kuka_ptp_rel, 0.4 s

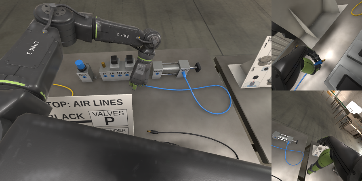R joints 153 69 -100 107 -77 101 -141, 364 -331 485, 0 0 -100, 100 0 0, 96, tips 15 -12 123, 21 106 124, 4 106 125, -13 107 122, -28 104 102. L joints 88 17 -107 87 -67 91 60, 388 78 63, 12 6 -99, 98 -13 11, 9, tips 15 -34 124, 24 -58 126, 7 -59 125, -10 -42 56, -22 -42 51. Torso joints 467. Base. Head 12 62. Camera 86 11 567, 46 10 -88, 21 -98 0

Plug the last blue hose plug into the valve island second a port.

R: PTP_REL {A1 0.87, A2 -0.41, A3 -0.87, A4 -0.52, A5 0.32, A6 -0.12, A7 -0.21}
L: PTP_REL {A1 5.49, A2 6.69, A3 -2.75, A4 18.64, A5 -14.28, A6 -4.84, A7 -14.71}
L: GRIP(0.0)
SET_torso({t1 -2.6})
